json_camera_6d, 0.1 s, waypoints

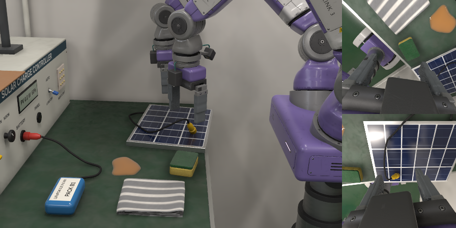R -15 -90 1383, 4 93 37, -2 -37 93, 70. L 40 -8 1096, 1 92 40, -58 -32 75, 94. Camera 592, 2 -93 -36
{"right": {"position": [-0.015, -0.090, 1.383], "rotation": [-0.999, 0.046, -0.002, -0.019, -0.366, 0.930], "gripper": 0.070}, "left": {"position": [0.040, -0.008, 1.096], "rotation": [-0.811, 0.244, -0.532, -0.585, -0.318, 0.746], "gripper": 0.094}}

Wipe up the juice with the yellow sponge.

{"right": {"position": [0.026, -0.126, 1.398], "rotation": [-0.999, 0.049, 0.008, -0.010, -0.361, 0.933], "gripper": 0.070}, "left": {"position": [0.040, 0.024, 1.137], "rotation": [-0.612, 0.338, -0.715, -0.791, -0.254, 0.556], "gripper": 0.094}}
